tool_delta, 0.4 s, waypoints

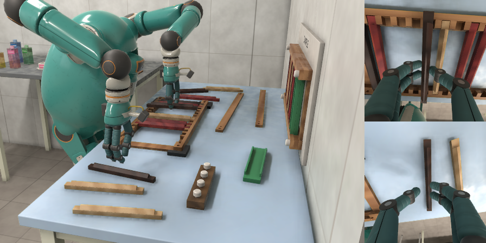R -155 400 817, 0 100 0, -35 0 -94, 19, tips 0 -19 146, 12 17 147, -12 17 147. L -34 399 1246, 2 100 0, -23 1 -97, 11, tips 0 15 145, 12 -13 146, -12 -13 146. Base. Camera 458, 0 35 94, 100 -1 0

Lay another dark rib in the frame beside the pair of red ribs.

R502509512499500500501t500500500i500500500m500500500 L500507513500501500489t500490497i500507497m500507498
